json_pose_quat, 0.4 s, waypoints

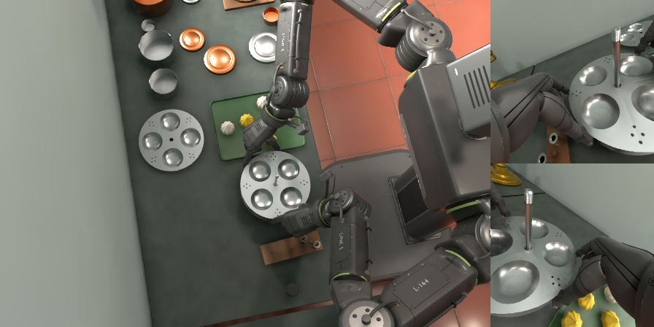R 436 -111 76, -8 30 -95, 97 24 0, 53, tips 11 -5 105, 12 86 105, 6 36 60, -8 34 53, -18 34 47. L 400 43 78, 7 -29 -95, -97 -24 0, 53, tips 12 6 105, 12 -83 106, 5 -37 58, -9 -34 51, -18 -34 46. Base. Camera 553 270 1402, -5 -27 -96, -98 20 0
{"right": {"position": [0.436, -0.111, 0.076], "rotation": [0.126, -0.610, -0.776, -0.096], "gripper": 0.053, "thumb": [0.011, -0.005, 0.105], "index": [0.012, 0.086, 0.105], "middle": [0.006, 0.036, 0.060], "ring": [-0.008, 0.034, 0.053], "little": [-0.018, 0.034, 0.047]}, "left": {"position": [0.400, 0.043, 0.078], "rotation": [0.095, 0.778, -0.609, 0.120], "gripper": 0.053, "thumb": [0.012, 0.006, 0.105], "index": [0.012, -0.083, 0.106], "middle": [0.005, -0.037, 0.058], "ring": [-0.009, -0.034, 0.051], "little": [-0.018, -0.034, 0.046]}, "base": [0.000, 0.000, 0.000]}

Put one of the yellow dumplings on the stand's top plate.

{"right": {"position": [0.441, -0.146, 0.083], "rotation": [0.148, -0.585, -0.791, -0.101], "gripper": 0.049, "thumb": [0.012, -0.001, 0.104], "index": [0.012, 0.080, 0.105], "middle": [0.006, 0.037, 0.062], "ring": [-0.008, 0.034, 0.056], "little": [-0.018, 0.033, 0.049]}, "left": {"position": [0.406, 0.076, 0.091], "rotation": [0.105, 0.768, -0.620, 0.124], "gripper": 0.049, "thumb": [0.012, 0.001, 0.104], "index": [0.013, -0.079, 0.105], "middle": [0.005, -0.037, 0.063], "ring": [-0.009, -0.033, 0.056], "little": [-0.017, -0.033, 0.050]}}
